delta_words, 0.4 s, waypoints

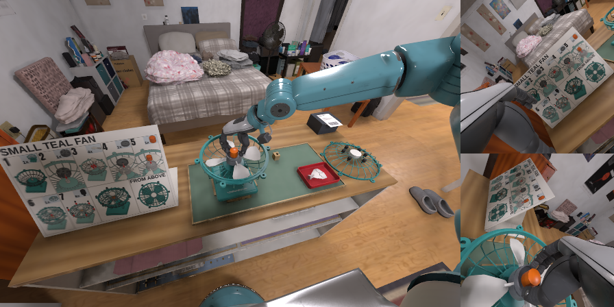R 14 359 363, 1 100 0, -88 1 47, 32, tips 15 24 124, 24 70 125, 7 70 125. L -467 232 25, 0 100 0, 25 0 -97, 96, tips 15 12 123, 21 -106 124, 4 -106 125. Base. Head -14 46. Camera 549, 0 72 70, 100 0 0

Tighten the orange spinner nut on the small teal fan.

R away 1 ccw 34 close 1t500500500i500499500 B500499500
